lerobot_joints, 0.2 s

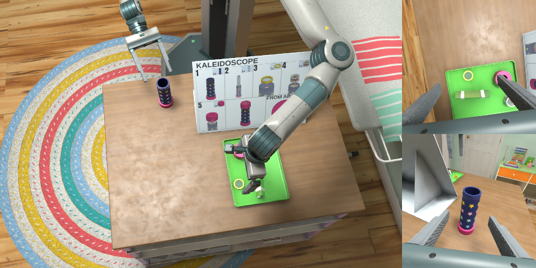R joints 8 16 -47 116 -144 46 -18, 452 133 112, 36 83 -42, 92 -40 0, 90. L joints 31 69 -30 81 -102 84 -39, 543 627 151, 9 -11 -99, -64 -76 3, 128. Torso joints 814. Base. Camera 929 809 1395, -29 -28 -92, -67 74 -1
{"right_j1.pos": 8.0, "right_j2.pos": 16.3, "right_j3.pos": -46.6, "right_j4.pos": 116.4, "right_j5.pos": -144.2, "right_j6.pos": 46.0, "right_j7.pos": -18.4, "right_grip.pos": 70, "left_j1.pos": 30.9, "left_j2.pos": 68.9, "left_j3.pos": -30.1, "left_j4.pos": 81.0, "left_j5.pos": -102.1, "left_j6.pos": 84.3, "left_j7.pos": -38.6, "left_grip.pos": 100, "t1.pos": 814.3, "forward.pos": 0.0, "left.pos": 0.0, "turn_left.pos": 0.0}

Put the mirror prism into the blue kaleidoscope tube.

{"right_j1.pos": 8.0, "right_j2.pos": 16.3, "right_j3.pos": -46.6, "right_j4.pos": 116.4, "right_j5.pos": -144.1, "right_j6.pos": 46.0, "right_j7.pos": -18.4, "right_grip.pos": 70, "left_j1.pos": 29.0, "left_j2.pos": 68.8, "left_j3.pos": -33.9, "left_j4.pos": 76.1, "left_j5.pos": -105.0, "left_j6.pos": 85.1, "left_j7.pos": -46.9, "left_grip.pos": 100, "t1.pos": 814.3, "forward.pos": 0.0, "left.pos": 0.0, "turn_left.pos": 0.0}
